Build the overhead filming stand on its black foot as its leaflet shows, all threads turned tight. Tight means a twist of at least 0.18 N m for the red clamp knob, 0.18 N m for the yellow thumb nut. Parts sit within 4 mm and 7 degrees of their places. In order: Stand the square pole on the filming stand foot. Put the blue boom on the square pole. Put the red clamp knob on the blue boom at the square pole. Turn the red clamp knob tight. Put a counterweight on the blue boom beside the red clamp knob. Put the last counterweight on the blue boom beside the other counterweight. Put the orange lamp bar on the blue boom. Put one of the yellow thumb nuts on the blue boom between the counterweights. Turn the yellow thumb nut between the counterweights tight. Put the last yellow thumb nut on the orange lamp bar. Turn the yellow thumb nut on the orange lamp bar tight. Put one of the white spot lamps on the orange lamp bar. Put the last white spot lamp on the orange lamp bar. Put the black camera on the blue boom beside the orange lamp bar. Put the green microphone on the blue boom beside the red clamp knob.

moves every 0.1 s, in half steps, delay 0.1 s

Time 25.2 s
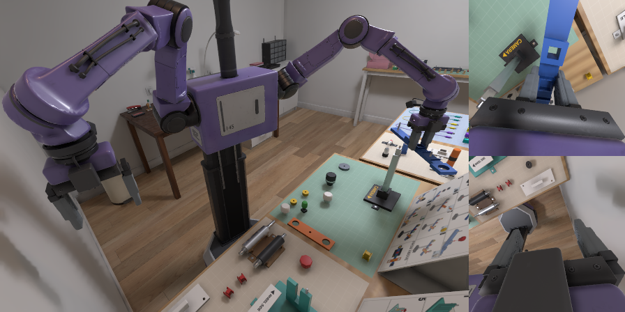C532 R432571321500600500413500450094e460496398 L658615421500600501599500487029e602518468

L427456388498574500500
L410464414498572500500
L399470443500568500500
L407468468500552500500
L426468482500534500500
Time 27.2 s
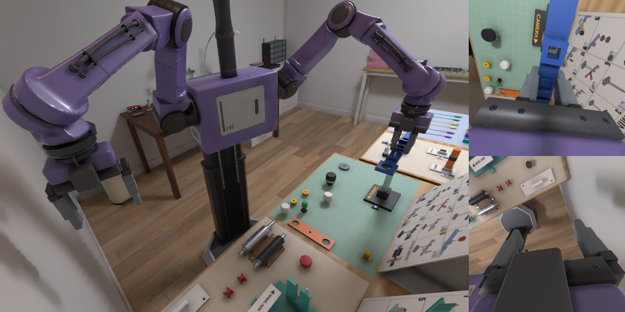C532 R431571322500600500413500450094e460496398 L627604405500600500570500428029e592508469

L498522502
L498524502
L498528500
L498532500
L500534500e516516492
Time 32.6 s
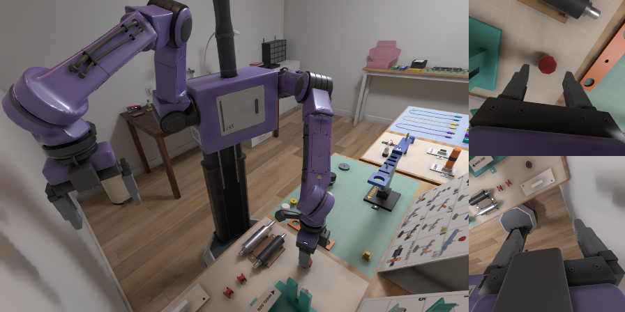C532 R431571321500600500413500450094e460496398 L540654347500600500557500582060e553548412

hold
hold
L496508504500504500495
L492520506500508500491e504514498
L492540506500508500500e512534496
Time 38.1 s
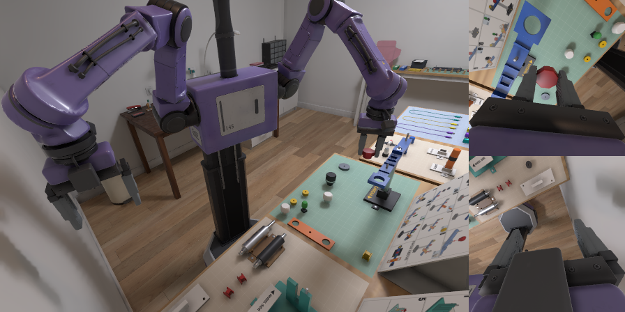C532 R431571321500600500413500450094e460496398 L602602402499600499407500537036e574497463

L631466551502422500500e477500467
L627476547502426498500e479510445
L619490541500432498500e488520434
L593510530500452498500e498526438
L562528520e509524454
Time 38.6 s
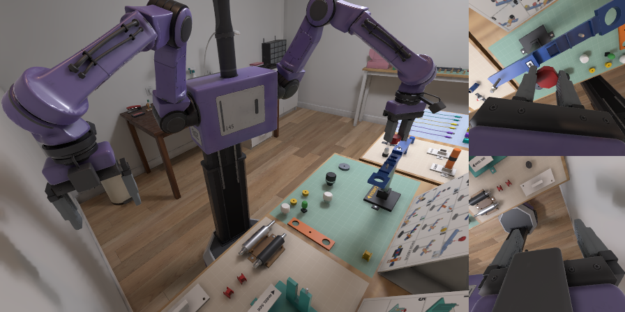C532 R431571321500600500413500450094e460496398 L627597411499600499401499487036e571498458

L532528511e509518472
Le506508488
hold
hold
hold
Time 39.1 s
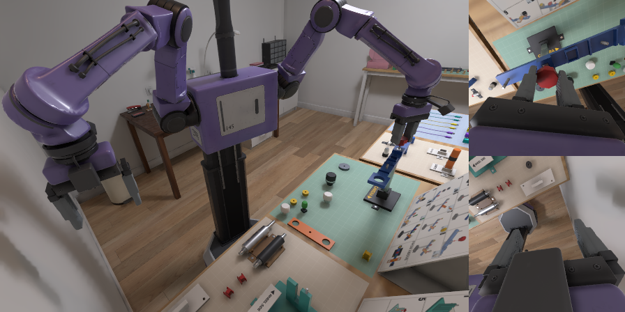C532 R431571321500600500413500450094e460496398 L633601413500600499402500479036e572501452

hold
L504502498502500498500
L504504496504500496500
L504504496506500496500
hold
L500500498502500498500
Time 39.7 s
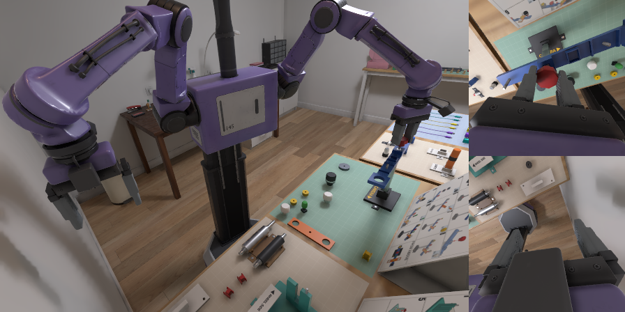C532 R431571321500600500413500450094e460496398 L633601413501600501402501479036e572502450

hold
hold
hold
L500504500
L500510500
L500516502
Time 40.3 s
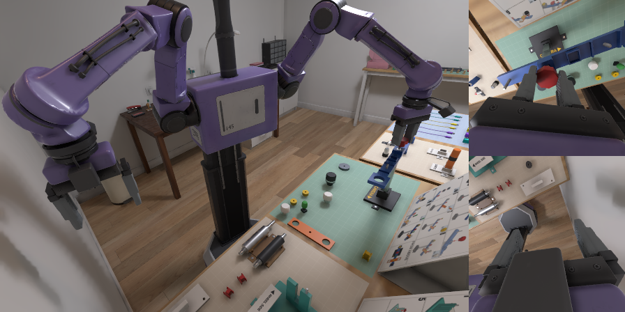C532 R431571321500600500413500450094e460496398 L633601413502600502402502479036e572502449

L500520502
hold
hold
hold
hold
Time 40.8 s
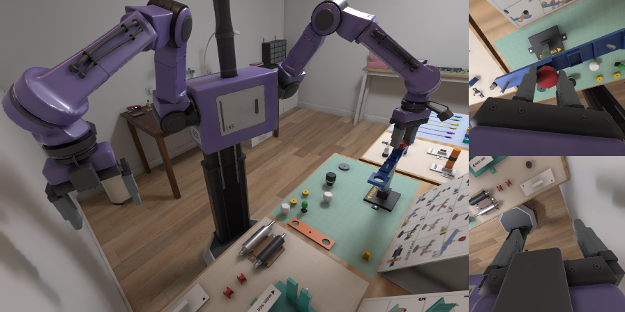C532 R431571321500600500413500450094e460496398 L633604413502600502402502479036e573503448

L502504500500546500500
L502504500502592502500
L502504500502628502500
L502504500502642502500e547498555
L502504500502646502500
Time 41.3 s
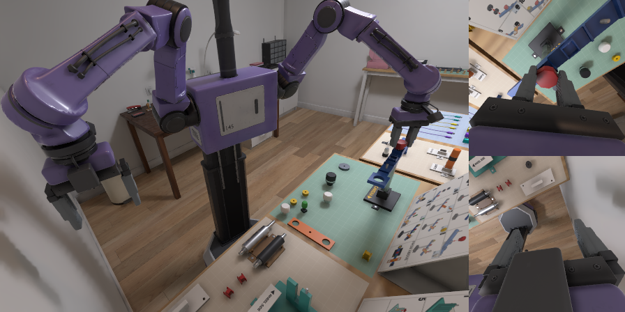C532 R431571321500600500413500450094e460496398 L633604413502600502403501526036e576502452

L500504500502648502500
L500504500502650502500
L500504498502650504500e554516563
L502504498502650504500
L502504500502650504500
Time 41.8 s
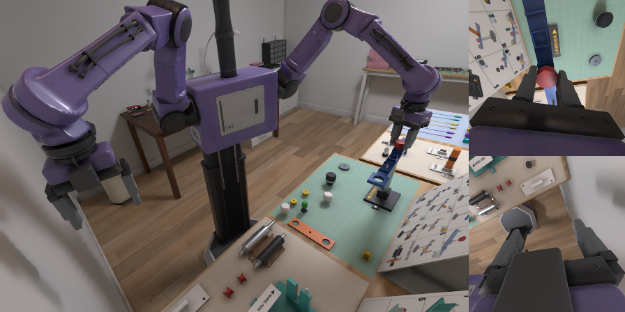C532 R431571321500600500413500450094e460496398 L633604413502600502471499596036e585503463

L502504500502650502500e556532563
L500504500502652502500
L500504500502650502500
L500504500502650502500e553548555
L502504500504650504500
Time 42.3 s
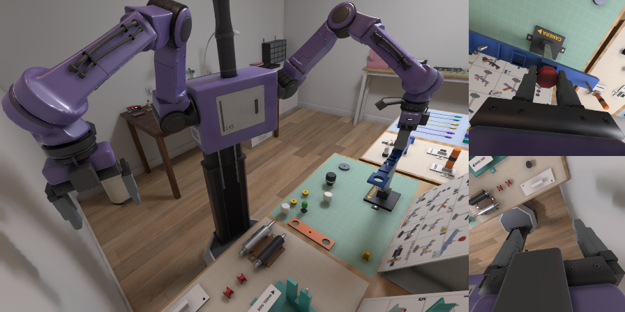C532 R431571321500600500413500450094e460496398 L633604413502600502567497575036e595509475

L502504500504650504500
L502504500502650504500e547558545
L500504500502650502500
L500504500502650502500e541562539
L500504500502650502500
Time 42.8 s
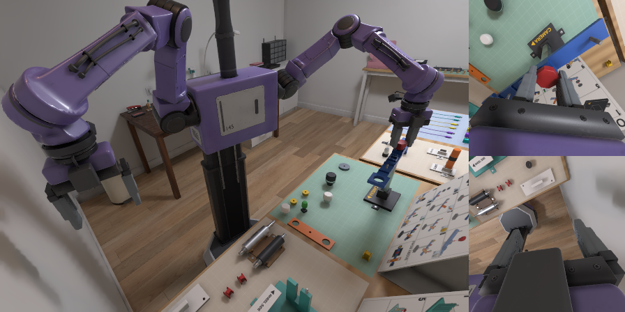C532 R431571321500600500413500450094e460496398 L633604413502600502598498482036e604518485

L502504500504650502500
L502504500504650502500e529556525
L502504500504650502500
L502504500502650504500
L502504502502650504500
